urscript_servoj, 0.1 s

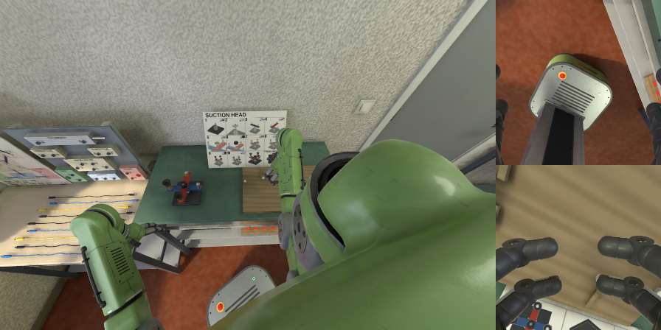R joints 37 -32 82 60 125 142 2, 370 -414 86, 0 1 -100, 8 100 1, 29, tips 18 -23 131, 18 23 131, -18 23 131, -18 -23 131. L joints -1 -30 72 69 123 145 -118, 435 190 70, 0 0 -100, 48 -88 0, 126, tips 18 74 147, 18 -74 147, -18 -74 147, -18 74 147. Torso joints 755. Base. Head -35 52. Camera 94 -44 746, 51 -36 -78, -57 -82 0
servoj([0.6501, -0.5605, 1.4348, 1.0411, 2.1846, 2.4822, 0.0339]) # right
rq_move(196) # right
set_thumb([0.018, -0.023, 0.131]) # right
set_index([0.018, 0.023, 0.131]) # right
set_middle([-0.018, 0.023, 0.131]) # right
set_ring([-0.018, -0.023, 0.131]) # right
servoj([-0.0194, -0.5167, 1.2536, 1.2039, 2.1383, 2.5254, -2.0550]) # left
rq_move(0) # left
set_thumb([0.018, 0.074, 0.147]) # left
set_index([0.018, -0.074, 0.147]) # left
set_middle([-0.018, -0.074, 0.147]) # left
set_ring([-0.018, 0.074, 0.147]) # left
set_torso([0.755])
set_base([0.000, 0.000, 0.0000])
set_head([-0.6097, 0.9012])

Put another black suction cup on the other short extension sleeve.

servoj([0.7839, -0.5626, 1.4500, 0.9987, 2.2270, 2.4123, -0.2170]) # right
servoj([-0.0200, -0.5171, 1.2539, 1.2041, 2.1374, 2.5254, -2.0548]) # left
set_base([0.000, 0.000, -0.0002])
